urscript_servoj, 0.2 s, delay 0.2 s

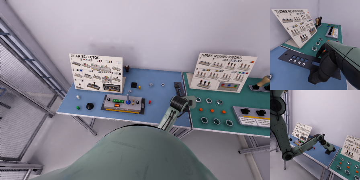R joints 30 3 119 -13 -78 63, 549 -290 951, 53 8 -84, 10 -99 -3, 32, tips 21 20 132, 22 89 131, 8 54 77, -14 52 68. Torso joints 677. Base. Camera 102 8 1647, 58 6 -81, 11 -99 0
servoj([0.5289, 0.0574, 2.0782, -0.2278, -1.3584, 1.1030])
rq_move(184)
set_thumb([0.021, 0.020, 0.132])
set_index([0.022, 0.089, 0.131])
set_middle([0.008, 0.054, 0.077])
set_ring([-0.014, 0.052, 0.068])
set_torso([0.677])
set_base([0.000, 0.000, 0.0000])

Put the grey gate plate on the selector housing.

servoj([0.4707, 0.0618, 2.2286, 0.0014, -1.4877, 0.8371])
rq_move(218)
set_thumb([0.021, 0.033, 0.129])
set_index([0.024, 0.076, 0.126])
set_middle([0.008, 0.054, 0.076])
set_ring([-0.014, 0.052, 0.067])
set_base([0.000, 0.000, 0.0002])
